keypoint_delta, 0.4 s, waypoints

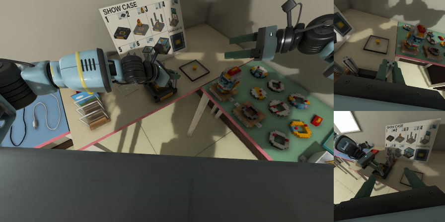R 224 275 414, -83 41 37, 41 0 91, 80. L 39 403 413, 71 54 45, 53 0 -85, 15. Base. Head 3 60. Camera 526, 0 87 50, 100 0 0

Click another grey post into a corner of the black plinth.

R500501500500499500500499500 L501504500491501513507501487 B500500500 E501500
